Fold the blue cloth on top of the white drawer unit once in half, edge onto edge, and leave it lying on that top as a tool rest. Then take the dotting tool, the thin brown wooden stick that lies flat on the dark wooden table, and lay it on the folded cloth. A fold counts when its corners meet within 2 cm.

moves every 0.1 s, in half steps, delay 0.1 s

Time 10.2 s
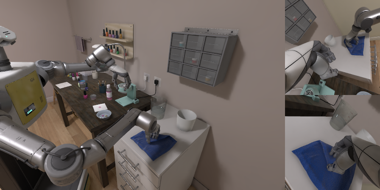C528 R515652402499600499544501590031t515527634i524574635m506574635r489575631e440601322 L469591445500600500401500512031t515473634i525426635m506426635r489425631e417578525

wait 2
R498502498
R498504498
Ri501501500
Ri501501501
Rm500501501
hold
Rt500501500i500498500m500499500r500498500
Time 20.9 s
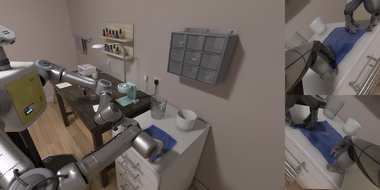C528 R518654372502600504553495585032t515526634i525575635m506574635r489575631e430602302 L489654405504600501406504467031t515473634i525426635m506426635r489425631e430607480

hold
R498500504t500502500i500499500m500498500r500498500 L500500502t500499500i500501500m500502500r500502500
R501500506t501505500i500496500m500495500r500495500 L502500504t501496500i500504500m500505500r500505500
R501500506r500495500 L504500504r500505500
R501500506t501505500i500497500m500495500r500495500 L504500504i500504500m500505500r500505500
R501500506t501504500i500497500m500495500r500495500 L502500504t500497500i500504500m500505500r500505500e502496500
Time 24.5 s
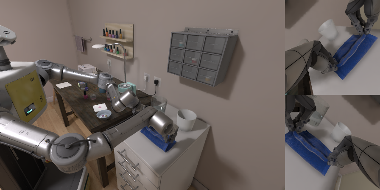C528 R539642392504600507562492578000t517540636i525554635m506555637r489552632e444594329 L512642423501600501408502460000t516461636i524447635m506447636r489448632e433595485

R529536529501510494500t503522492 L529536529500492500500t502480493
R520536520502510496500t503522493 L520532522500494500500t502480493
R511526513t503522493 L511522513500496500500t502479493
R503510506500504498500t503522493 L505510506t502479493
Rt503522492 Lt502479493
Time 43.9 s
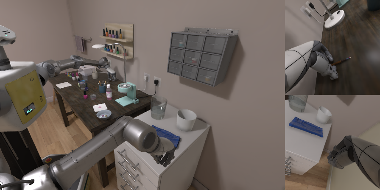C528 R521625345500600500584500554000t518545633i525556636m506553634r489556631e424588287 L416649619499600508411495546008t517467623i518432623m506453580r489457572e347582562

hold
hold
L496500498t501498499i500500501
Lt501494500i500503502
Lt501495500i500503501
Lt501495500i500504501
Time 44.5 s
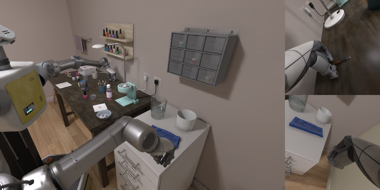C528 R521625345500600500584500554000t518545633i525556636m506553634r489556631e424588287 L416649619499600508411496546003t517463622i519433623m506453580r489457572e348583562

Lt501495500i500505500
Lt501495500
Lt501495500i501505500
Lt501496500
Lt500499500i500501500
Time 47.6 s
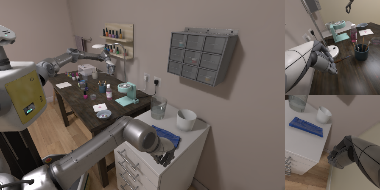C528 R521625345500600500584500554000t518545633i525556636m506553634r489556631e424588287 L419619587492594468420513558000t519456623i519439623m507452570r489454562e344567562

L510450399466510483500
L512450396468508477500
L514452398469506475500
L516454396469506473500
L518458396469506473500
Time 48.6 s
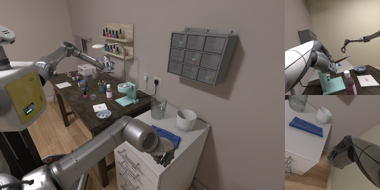C528 R521625345500600500584500554000t518545633i525556636m506553634r489556631e424588287 L431596533513564424444568547000t519456623i519439623m507452570r489454562e335555560

L554482396503482490500e504496500
L558488398512474495500
L563494403516470498500
L569500407516468498500
L573504408516468496500
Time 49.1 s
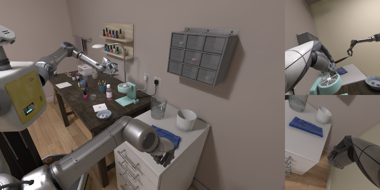C528 R521625345500600500584500554000t518545633i525556636m506553634r489556631e424588287 L446593508529564429443571541000t519456623i519439623m507452570r489454562e337556561

L574506410516468496500
L574506410518468498500
L573506408518470498500
L575508408518470496500
L573512408516470496500
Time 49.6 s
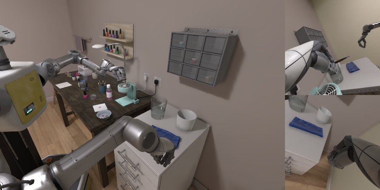C528 R521625345500600500584500554000t518545633i525556636m506553634r489556631e424588287 L466596486545573449433566535000t519456623i519439623m507452570r489454562e350573562

L570516411516470500500
L566520415515470505500
L563520422513470513500
L557522426512470521500e630516433
L553524430512470525500e627500425
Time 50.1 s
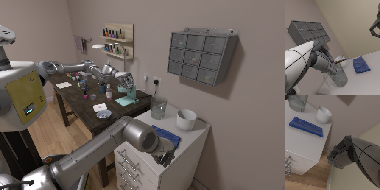C528 R521625345500600500584500554000t518545633i525556636m506553634r489556631e424588287 L485601465552580471423559525000t519456623i519439623m507452570r489454562e381590552

L554528432512470525500e622500416
L554530432511470525500e615502406
L552532433511470525500e608500397
L552534435511470525500e600494392
L552534435512470525500
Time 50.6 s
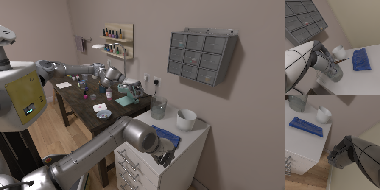C528 R521625345500600500584500554000t518545633i525556636m506553634r489556631e424588287 L498609449538592490408538507000t519456623i519439623m507452570r489454562e410590531

L552534435512470525500
L550534437511472525500
L541530448508476521500
L528522461508482515500
L514510479505488508500
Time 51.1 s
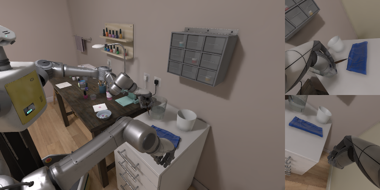C528 R521625344500600500584500554000t518545633i525556636m506553634r489556631e424588287 L511619434516599505402517486000t519456623i519439623m507452570r489454562e429588503

Ri499498499
hold
L498498502
Ri500497499
hold
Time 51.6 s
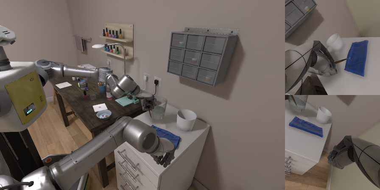C528 R521625344500600500584500554000t518545633i525556636m506553634r489556631e424588287 L513620431513599508403514482000t519456623i519439623m507452570r489454562e432588497

L498498502
L498500504
hold
hold
hold
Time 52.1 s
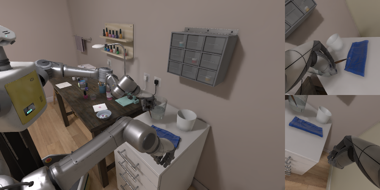C528 R521625344500600500584500554000t518545633i526556636m506553634r489556631e424588287 L513621431513599508403514482000t519456623i519439623m507452570r489454562e431588497

L510506495494490497500
L523516488487478493500
L530524481483472492500
L532522481481470490500
L532522481481470490500
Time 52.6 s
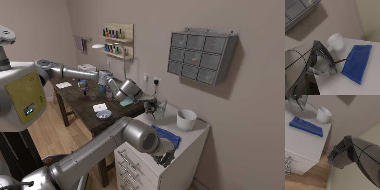C528 R521625344500600500584500554000t518545633i526556636m506553634r489556631e424588287 L518624428516599501407515466000t519456623i519439623m507452570r489454562e432591491

L532524481481470490500e507520449
L532524479481470490500
L532524481481468490500
L532524481481468490500
L532524481483470490500
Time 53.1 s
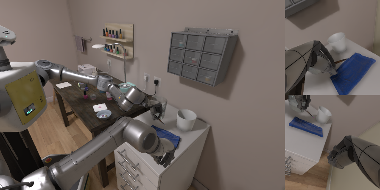C528 R521625344500600500584500554000t518545633i526556636m506553634r489556631e424588287 L528631422525596490422514439000t519456623i519439623m507452570r489454562e434597479

L532524479481470490500
Ri499497499 L530524479481470490500
L528526481481470490500
L528530481483470490500
L525538484483472492500
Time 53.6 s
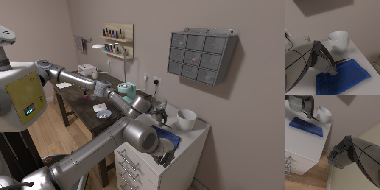C528 R521625344500600500584500554000t518545633i525556636m506553634r489556631e424588287 L537638417536592483442507419000t519456623i519439623m507452570r489454562e434600462

L519542486485474491500
L511546491489478491500
L504546496493484491500e488504443
L498538500e493502465
L496524502e496500478
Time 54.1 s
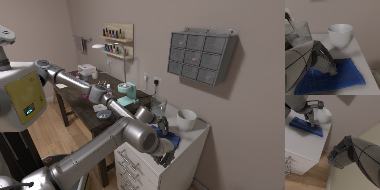C528 R521625344500600500584500554000t518545633i525556636m506553634r489556631e424588287 L542650413546587481459502409000t519456623i519439623m507452570r489454562e431602446

L496520502e496500480
L496516502e496500480
L494508503e498500484
L494500503500498500500
hold
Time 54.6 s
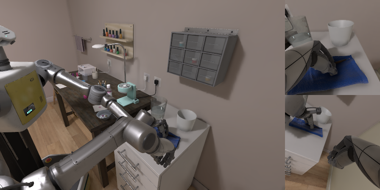C528 R521625344500600500584500554000t518545633i525556636m506553634r489556631e424588287 L542654413546587481459502409000t519456623i519439623m507452570r489454562e430602443

hold
Lt501496498i501503499
Lt500499500i500501500
L494494505t500501500i500499500e502492504
Le505488506
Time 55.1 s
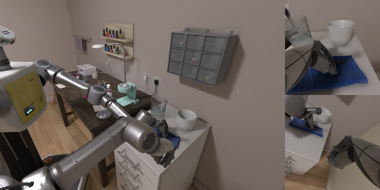C528 R521625344500600500584500554000t518545633i525556636m506553634r489556631e424588287 L542654413546587482460502408000t519456623i519439624m507452570r489454562e430602442

L494492503t500501500i500499500
L494490503t499504500i499497500m500500503r500501502
L492476503t499508500i499494500m500501506r500501505
L488458503500502500500t498511500i498491500m500500507r500502507
L478440502502506502500t499509500i499492500m500500506r500501506
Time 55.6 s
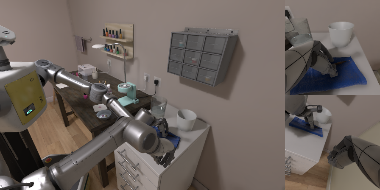C528 R521625344500600500584500554000t518545633i525556636m506553634r489556631e424588287 L541651413546587482460502408003t518462623i518433624m507453574r489456565e432600446

L468430503505512506500i499496500m500501503r500501504
L454432504507522509500i500501500m500500502r500500502
L444440505511530513500i500502500m500500502
L438446506514534515500r500500501
L438448504514536515500e506470566
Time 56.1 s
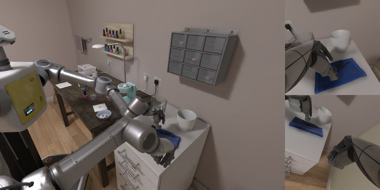C528 R521625344500600500584500554000t518545633i525556636m506553634r489556631e424588287 L531635414538591481445505417012t516469623i518429624m507453580r489457571e435595465

L438446502514536515500
L440448502514534515500
L448454503514530515500
L460464502511524511500
L476480500505514508500
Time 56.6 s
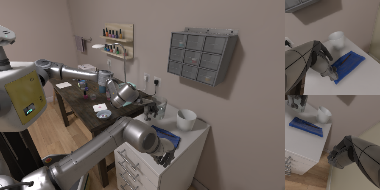C528 R521625344500600500584500554000t518545633i525556636m506553634r489556631e424588287 L516623414522596484423507437012t516469623i518429624m507453580r489457571e436588480

hold
L496498502
hold
hold
Rt499496500i500503500m501505501r500505500
Rt498488501i501512501m500510501r500509500
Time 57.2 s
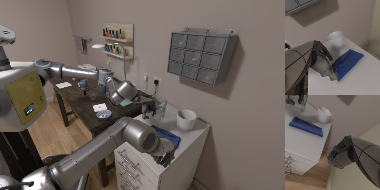C528 R521625344500600500584500554000t518545633i525556636m506554634r489556631e424588287 L514622414519597484420505440012t516469623i518429624m507453580r489457571e436586482

Rt497483501i500517500m500521502r500514500
Rt498486501i499515500m500515500r500509499
Rm500510500r500511500
Rr500507500
hold
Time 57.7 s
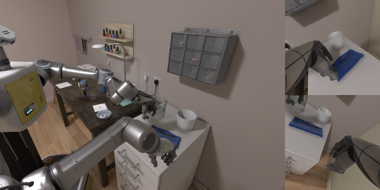C528 R521625344500600500584500554031t515527635i525574636m506574635r489573631e424588287 L514622414519597484420505440012t516469623i518429624m507453580r489457571e436586482

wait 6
R496498504
hold
hold
hold
hold
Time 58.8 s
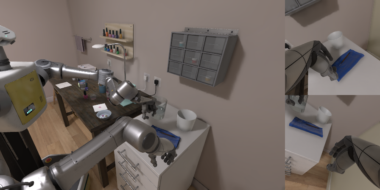C528 R521625345500600500584500554032t515527635i525574636m506575636r489575631e424588287 L514622414519597484420505440012t516469623i518429624m507453580r489457571e436586482

hold
hold
hold
hold
hold
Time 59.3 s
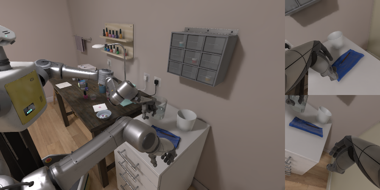C528 R521625345500600500584500554032t515527635i525574636m506575636r489575631e424588287 L514622414519597484420505440012t516469623i518429624m507453580r489457571e436586482

hold
hold
hold
hold
hold
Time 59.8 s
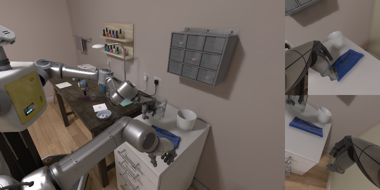C528 R521625345500600500584500554032t515527635i525574636m506575636r489575631e424588287 L514622414519597484420505440012t516469623i518429624m507453580r489457571e436586482

done
